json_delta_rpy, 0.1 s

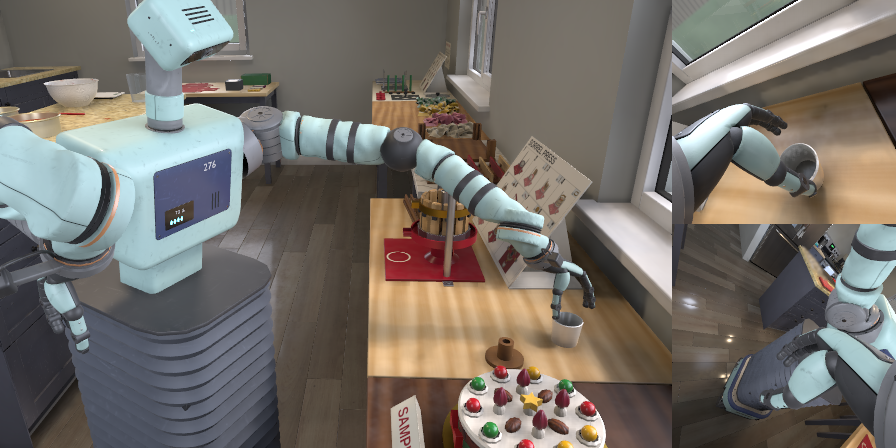R 318 -379 298, 0 0 -100, -97 25 0, 44, tips 13 11 105, 20 67 106, 6 68 106. L 740 349 75, 26 -16 -95, -52 -86 0, 74, tips 13 4 104, 20 -82 106, 6 -83 105. Base. Camera 838 -634 629, -50 77 -39, 84 54 -2

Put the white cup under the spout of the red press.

{"left": {"position": {"x": -0.5, "y": 0.9, "z": -0.4}}}
